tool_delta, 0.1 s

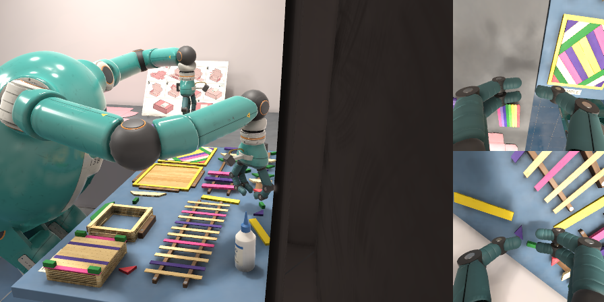R 65 424 827, 1 100 1, -63 0 77, 20, tips 0 -19 129, 12 18 130, -12 18 130. L -149 368 1389, -1 100 0, -14 0 -99, 20, tips 0 19 129, 12 -18 131, -12 -18 131. Base. Camera 1272, 0 34 94, 100 0 0

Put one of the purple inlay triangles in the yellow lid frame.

R490495510500500500501t500500500i500500500m500500500 L528512507500500500500t500501500i500500500m500500500 B500500500
